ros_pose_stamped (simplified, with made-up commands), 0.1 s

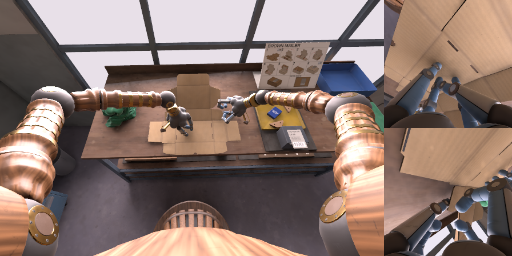R 753 -207 25, 16 73 -67, 14 65 75, 15, tips 0 0 179, 34 0 132, 0 34 132, -35 0 132. L 631 25 31, 0 -27 -96, 0 96 -27, 0, tips 0 -26 162, 32 -5 190, -1 -35 190, -32 -4 190. Base. Head -2 59. Camera 104 -2 909, 52 -2 -86, -3 -100 0
right_pose: {position: {x: 0.7527, y: -0.2065, z: 0.0245}, orientation: {x: 0.096, y: 0.908, z: 0.406, w: 0.043}}
right_gripper: {position: 0.0148}
right_thumb: {thumb_x: 0.0000, thumb_y: -0.0003, thumb_z: 0.1790}
right_index: {index_x: 0.0345, index_y: -0.0004, index_z: 0.1319}
right_middle: {middle_x: 0.0002, middle_y: 0.0342, middle_z: 0.1321}
right_ring: {ring_x: -0.0346, ring_y: 0.0000, ring_z: 0.1322}
left_pose: {position: {x: 0.6306, y: 0.0249, z: 0.0306}, orientation: {x: 0.001, y: 0.991, z: -0.134, w: 0.002}}
left_gripper: {position: 0.0000}
left_thumb: {thumb_x: 0.0000, thumb_y: -0.0263, thumb_z: 0.1616}
left_index: {index_x: 0.0325, index_y: -0.0052, index_z: 0.1898}
left_middle: {middle_x: -0.0009, middle_y: -0.0352, middle_z: 0.1901}
left_ring: {ring_x: -0.0322, ring_y: -0.0035, ring_z: 0.1896}
base: {forward: 0.0000, left: 0.0000, turn_left: 0.000}
head: {pan: -0.031, tilt: 1.023}

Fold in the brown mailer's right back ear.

right_pose: {position: {x: 0.7385, y: -0.2087, z: 0.0425}, orientation: {x: 0.096, y: 0.908, z: 0.407, w: 0.042}}
right_gripper: {position: 0.0152}
right_thumb: {thumb_x: 0.0000, thumb_y: -0.0005, thumb_z: 0.1793}
right_index: {index_x: 0.0346, index_y: 0.0002, index_z: 0.1321}
right_middle: {middle_x: 0.0002, middle_y: 0.0342, middle_z: 0.1320}
right_ring: {ring_x: -0.0347, ring_y: -0.0003, ring_z: 0.1321}
left_pose: {position: {x: 0.6293, y: 0.0246, z: 0.0183}, orientation: {x: 0.001, y: 0.991, z: -0.131, w: 0.000}}
left_thumb: {thumb_x: 0.0000, thumb_y: -0.0281, thumb_z: 0.1600}
left_index: {index_x: 0.0352, index_y: -0.0011, index_z: 0.1905}
left_middle: {middle_x: -0.0009, middle_y: -0.0333, middle_z: 0.1898}
left_ring: {ring_x: -0.0427, ring_y: 0.0004, ring_z: 0.1915}
